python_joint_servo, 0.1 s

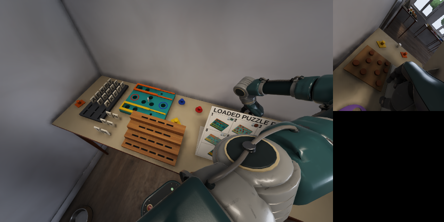R joints 58 106 -97 100 71 -83 148, 155 -621 122, -2 3 -100, -85 -53 0, 21, tips 15 21 125, 15 72 126, 6 44 75, -10 40 66, -22 39 60. Torso joints 760. Base. Head -34 54. Camera 110 -48 691, 48 -33 -82, -57 -82 0
arm.servo_j([1.010, 1.856, -1.693, 1.740, 1.238, -1.440, 2.583])
arm.gripper.move(0.021)
arm.move_thumb(0.015, 0.021, 0.125)
arm.move_index(0.015, 0.072, 0.126)
arm.move_middle(0.006, 0.044, 0.075)
arm.move_ring(-0.010, 0.040, 0.066)
arm.move_little(-0.022, 0.039, 0.060)
torso.move(0.760)
base.move(0.000, 0.000, 0.000)
head.move(-0.602, 0.951)

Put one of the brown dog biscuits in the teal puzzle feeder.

arm.servo_j([1.002, 1.848, -1.715, 1.705, 1.269, -1.414, 2.549])
arm.move_little(-0.021, 0.040, 0.060)
head.move(-0.600, 0.951)
